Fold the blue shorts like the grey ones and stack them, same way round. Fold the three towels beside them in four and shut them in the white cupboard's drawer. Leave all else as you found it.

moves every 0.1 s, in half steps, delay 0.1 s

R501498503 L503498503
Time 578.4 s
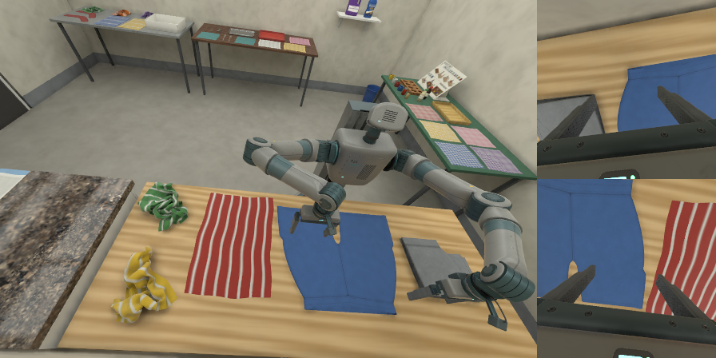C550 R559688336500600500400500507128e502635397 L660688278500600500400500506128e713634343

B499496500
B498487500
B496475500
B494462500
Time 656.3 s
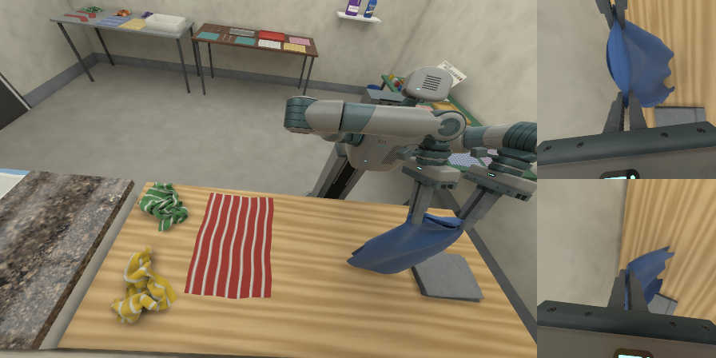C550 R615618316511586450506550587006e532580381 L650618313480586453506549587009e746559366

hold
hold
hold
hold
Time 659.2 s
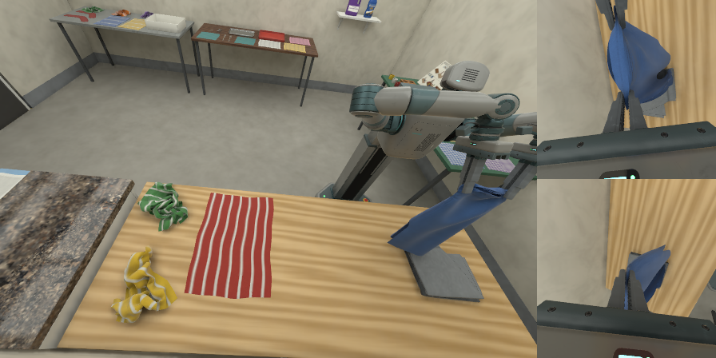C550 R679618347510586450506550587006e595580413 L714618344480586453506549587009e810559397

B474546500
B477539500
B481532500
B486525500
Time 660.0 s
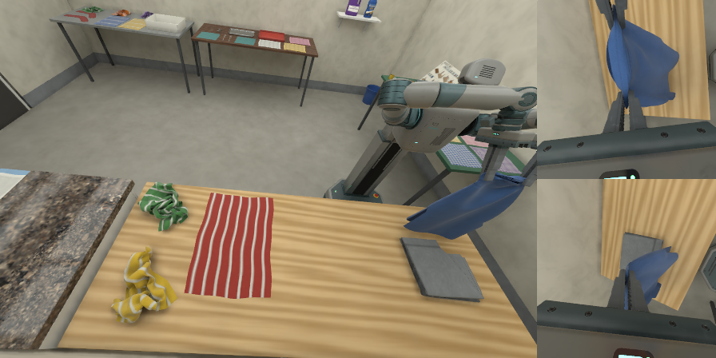C550 R708618361510586450506550587006e624580427 L743618358479586453506550587009e838560411

hold
hold
hold
hold
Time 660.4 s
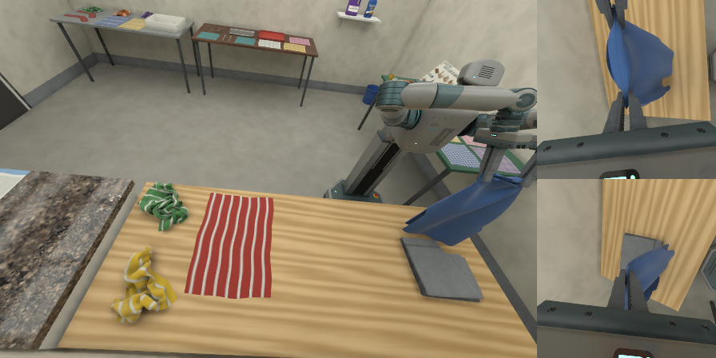C550 R706618361511586450506550587006e624580427 L741618357480586453506549587009e838559411

hold
hold
hold
hold
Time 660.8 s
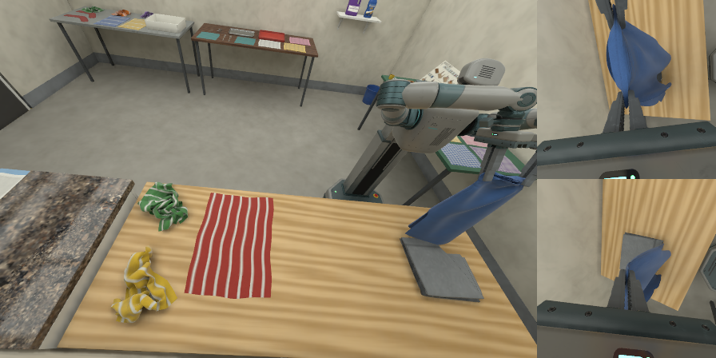C550 R707618361511586450506550587006e624580427 L742618358480586453506549587009e838559411

hold
hold
hold
hold
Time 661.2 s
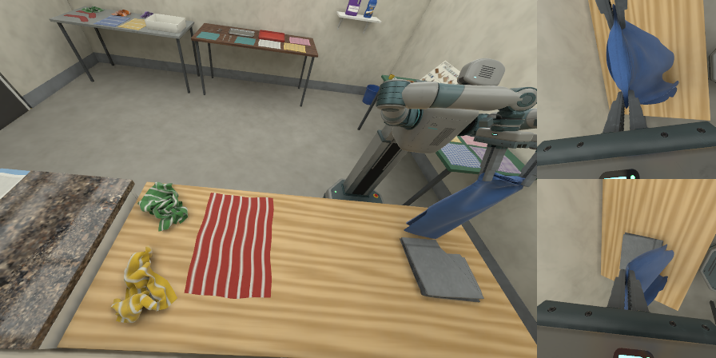C550 R707618361511586450506550587006e624580427 L742618358480586453506549587009e838559411

hold
R501498503 L501498503
hold
hold
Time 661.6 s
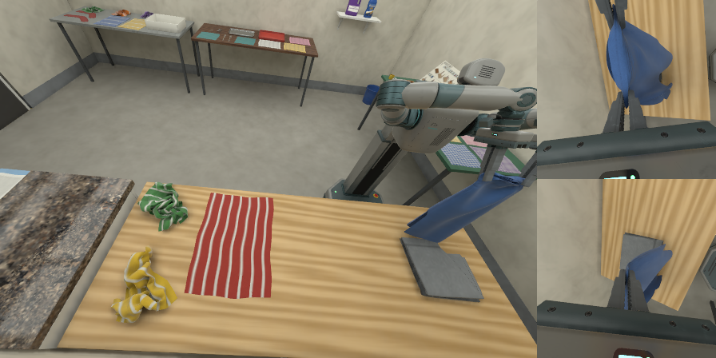C550 R707618361511586450506550587006e624580427 L742618358480586453506549587009e838559411

hold
hold
hold
hold
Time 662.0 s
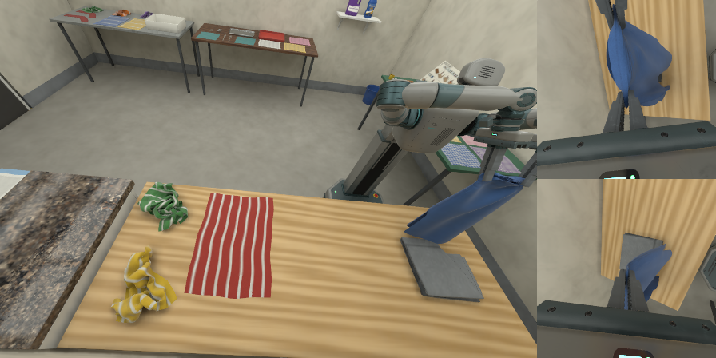C550 R707618361511586450506550587006e624580427 L742618358480586453506549587009e838559411

hold
hold
hold
R502506501 L504506501
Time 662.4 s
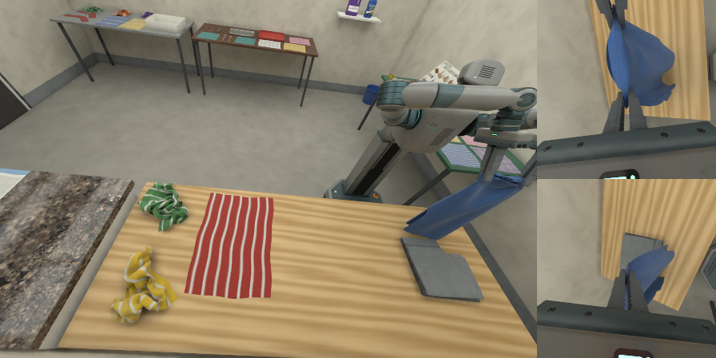C550 R707618361511586450506550587006e624580427 L742618358480586453506549587009e838559411

R503518499 L504518499
R502532492 L504534495
R502542488 L503544490
R502548482 L504550487499500502500
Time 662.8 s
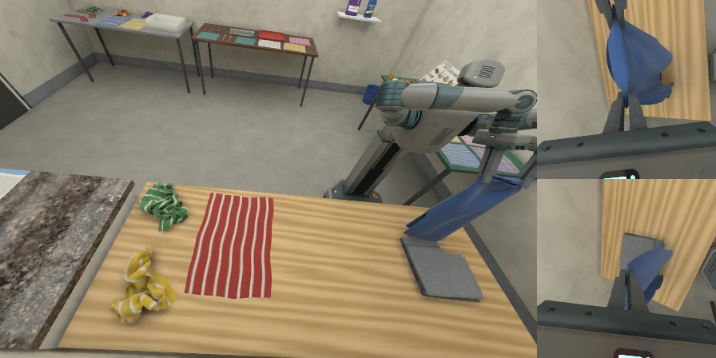C550 R707621360511586450506550587006e623582426 L742620357480586453506549587009e838560410

R502548480 L504550482
R503544478 L502548480e500522479
R502542473 L504542476
R502540469 L501540471
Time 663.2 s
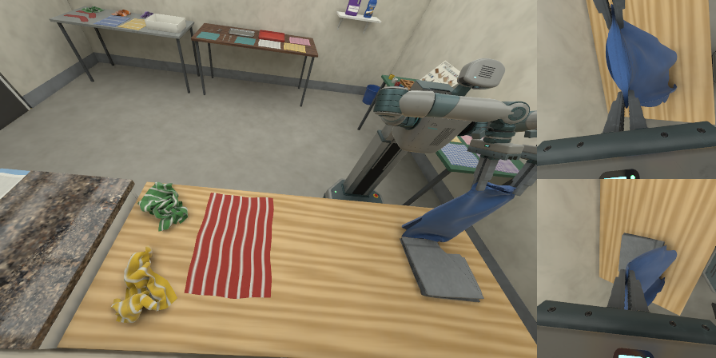C550 R707628357511586450506550587006e623586423 L742628354479586452506550587009e839564407

R499536464 L500538466
R499536458 L501536458
R498532453e509518480 L500534454
R499532451 L499530451
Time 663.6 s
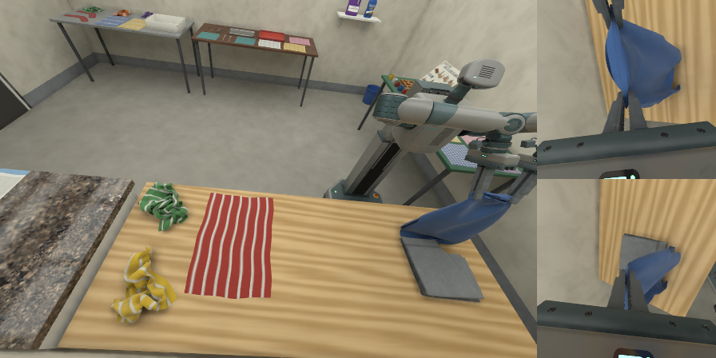C550 R707634352511586450506550587006e623589420 L742634350479586453506549587009e838567403

R501528452 L499528451
R499526451 L500526449
R499524451 L500524449e487526477
R500522449496502501500 L500524449497500501500
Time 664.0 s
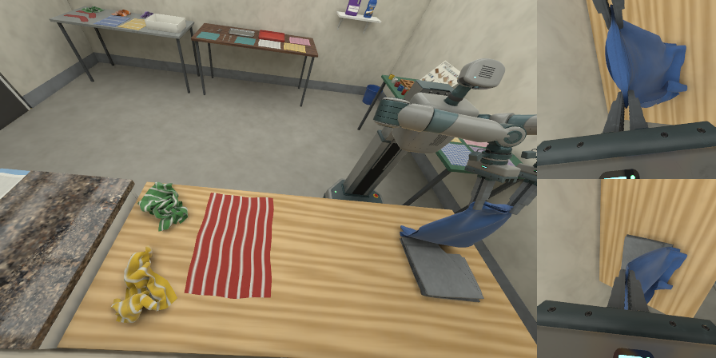C550 R706640343511586450506549587006e625592417 L742640341479586453506549587009e836572399

R500522449 L500522449496500501500
R499522451496500501500 L500520449
R500520449496500501500 L500520449496500501500
R500518449 L498518449496500501500
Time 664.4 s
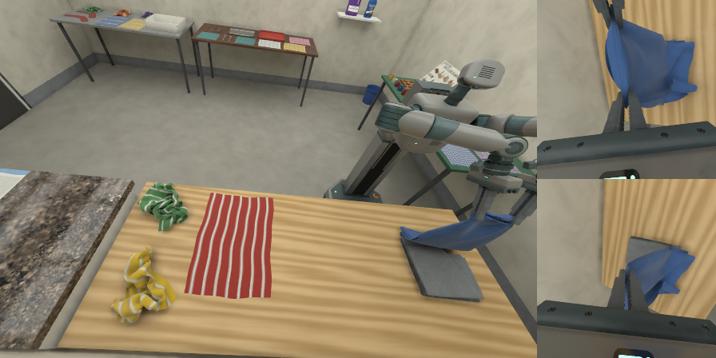C550 R706644335510586449506550586006e627595413 L741644332479585452506550586009e834576396

R498518447496500501500 L498518449496500501500
R498516447494500500500 L498516447496500501500e482524479
R498516447 L500514448496500501500
R499514445 L499512445496500501500
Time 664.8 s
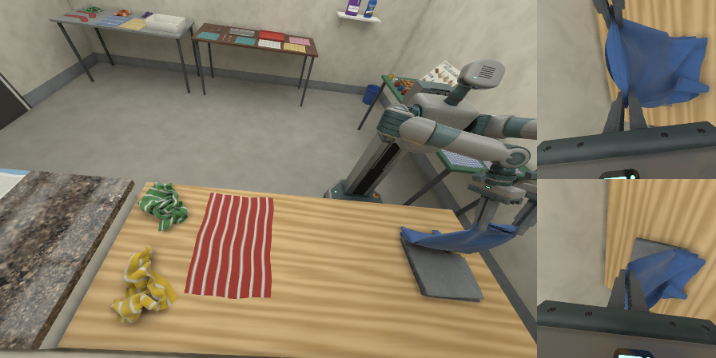C550 R705648326510585448506552585006e629598410 L741648324479584450506552585009e832580393

R499512445496500501500 L498512447496500501500
R498510449 L500512449496500501500
R498508453496500501500 L500508454
R500504462e518508485 L500504462
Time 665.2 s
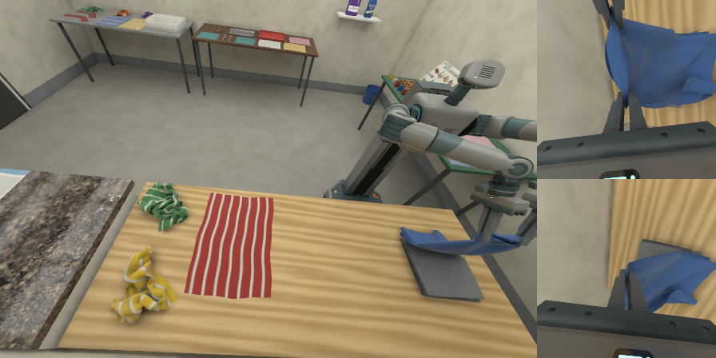C550 R705650317510584447506553585006e632601407 L740650315479583449506553585009e829584390

R500502473 L500502473
L501500485
R500498494
R500496500498500499500 L500496500498500499500
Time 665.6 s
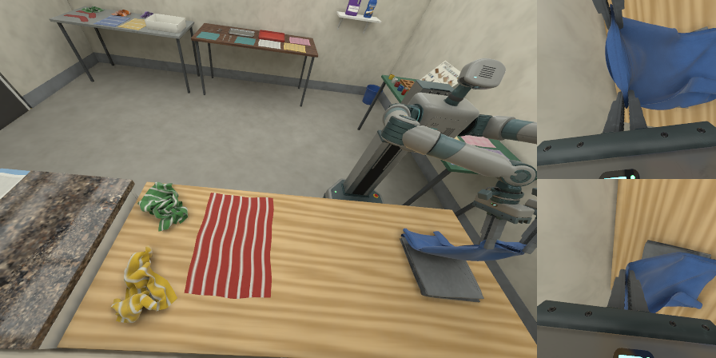C550 R705651312510583446506554584006e634602405 L740651309479583448506554584009e828586388

hold
hold
R501498503
hold
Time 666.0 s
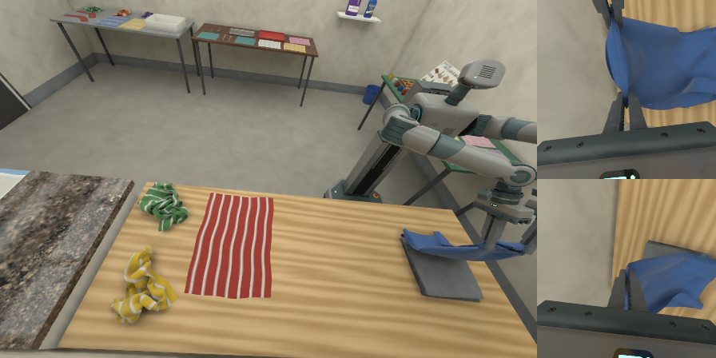C550 R705651311510583445506554584006e634602405 L740651309479583448506554584009e827586388

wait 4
R500504494 L502506494497500501500
R501514484497500501500 L501516484
R500530468496500501500 L500530468496500501500
R499540458494500500500 L497542457496500501500e477534480
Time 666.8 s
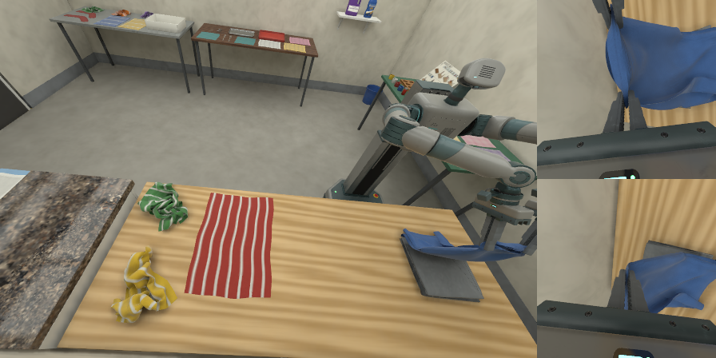C550 R704652311510583445506554584006e634602404 L740651308479582448506555584009e827587387

R497548451494500500500 L497548451494500500500
R498552449492500499500 L498550449491500501500
R498552449492500499500 L498552449
R498554449491500501500 L498552449491500501500
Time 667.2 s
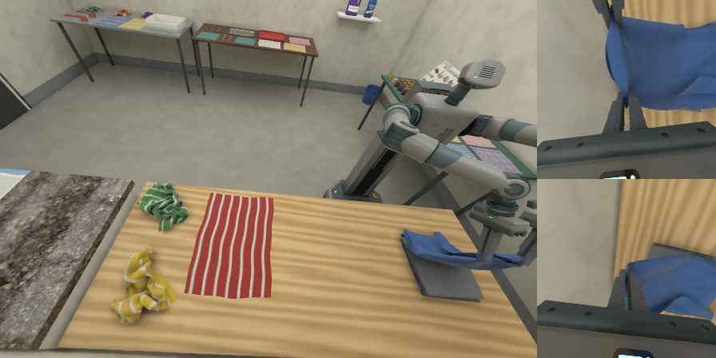C550 R704659303510582443506557582006e636607401 L739659300479581445506557582009e824592385

R498552449 L498554449
R497554451493500502500 L498554449491500501500
R497554451492500499500 L499554451
R497556453492502499500 L498556453491500501500e469552479
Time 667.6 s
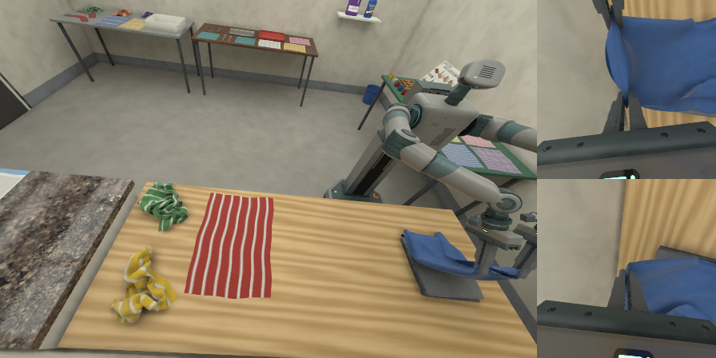C550 R703668294510580440505559580006e639613398 L739668292478579443506560580009e821600381

R497556453492502499500 L498556455492500499500
R498556455491500501500 L498556455491500501500
R498558455491500501500e528544480 L498556455491500501500
R498558455489500501500e528544480 L498558455491500501500
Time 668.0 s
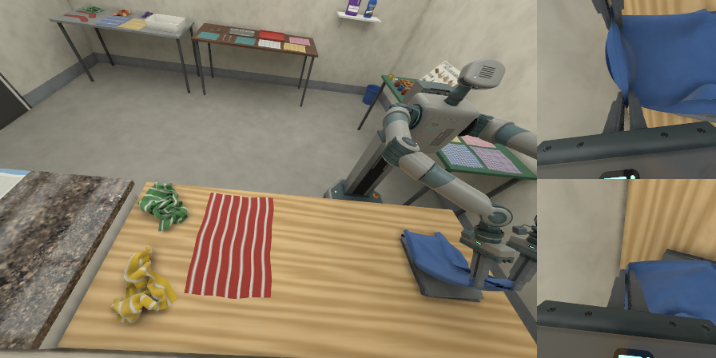C550 R703678287509577437506562578006e642620395 L738678284478577440506563578009e817607379

R498558455489500501500e530544480 L498558455489500501500
R500558456489500501500 L500558456
R497558457491500501500 L499560458491500501500
R497560457491500501500 L499560458491500501500
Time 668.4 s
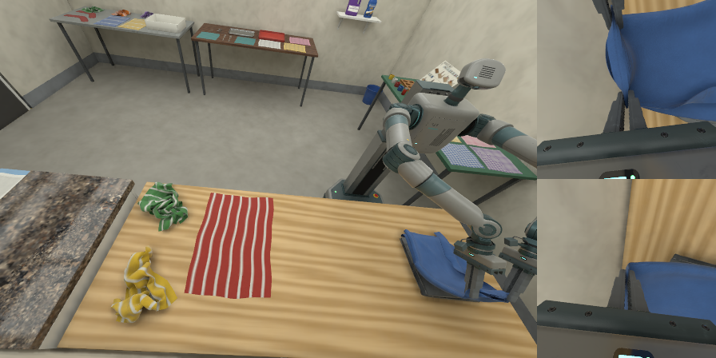C550 R702687279509574434506566575006e646626392 L738687276478574436505566575009e813616376

R498560460491500501500 L499560458489500501500
R498560460489500501500 L498560460489500501500e456568492
R499556464 L497556463
R498550468491500501500 L500550468492500499500
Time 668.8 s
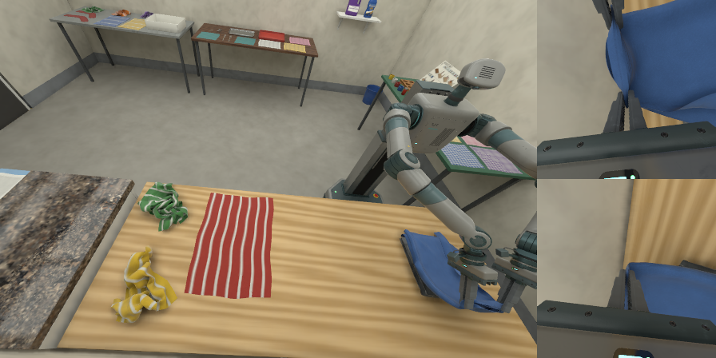C550 R702697272509572431505569572006e650634390 L737697269477571433505569572009e808625375

R497540476 L499540477494500500500
R499530483494500500500 L501530484494500500500
R501516490
L501506498
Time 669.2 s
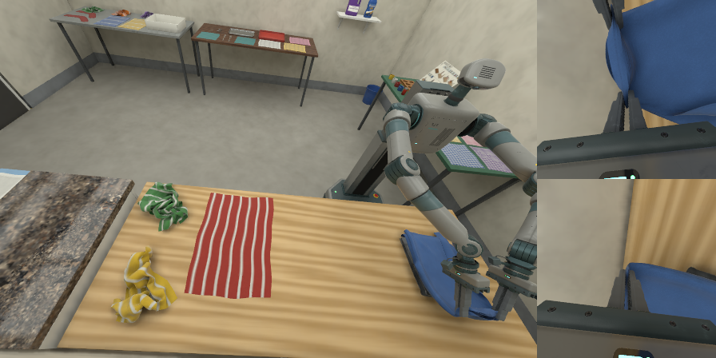C550 R701705267509569428505571570006e654640389 L737705264477569431505571570009e804633375

hold
hold
hold
hold
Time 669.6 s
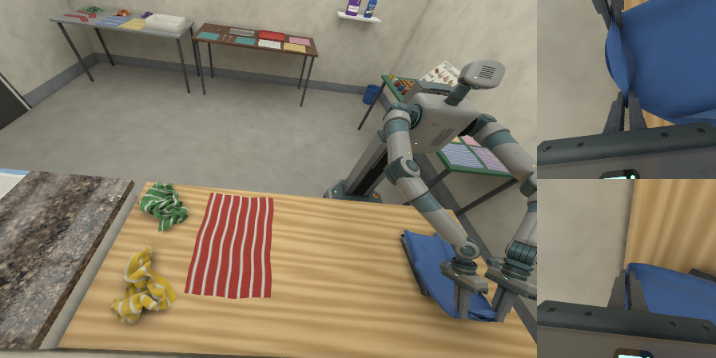C550 R701706266509569428505572569006e655641388 L736706263477568431505572569009e803634375

hold
L503496505
R503496505
hold
L503496505
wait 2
L503496505
R503498505
R504498508 L506496508 B501499500
R506498508 L507496511 B503498500
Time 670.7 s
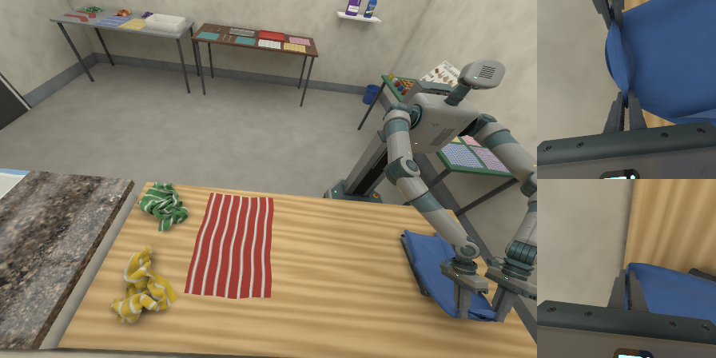C550 R701706266509569428505572569006e655641388 L737706264477568430505572569009e803634375

R507498511 L509498511 B504497500
R509498511 L509498511 B504496500
R512498514 L512498514 B504495500
R513494517 L515496518 B505495500
